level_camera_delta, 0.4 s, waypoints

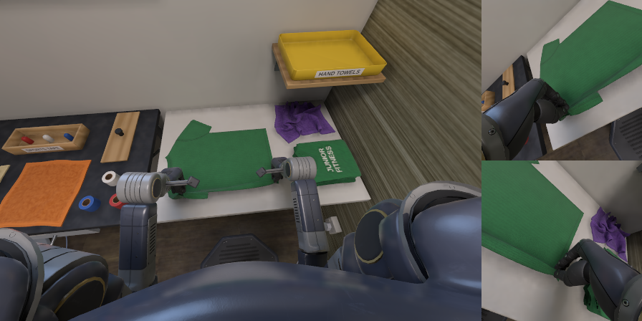R 141 648 291, 2 98 -17, -10 18 98, 0, tips 16 37 125, 21 51 126, 7 52 126, -12 47 122, -28 49 110. L -206 574 210, 2 98 -18, 10 -18 -98, 0, tips 14 -45 124, 22 -49 125, 3 -50 127, -12 -47 122, -28 -49 109. Base. Head -6 60. Camera 1497, 0 87 50, 100 0 0

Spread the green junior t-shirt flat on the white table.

R498496514493499499500t506548471i497473486m497486492r500500500l500500500 L495486548493500500500t508459473i496526485m502516491r500499500l500500500 B500500500
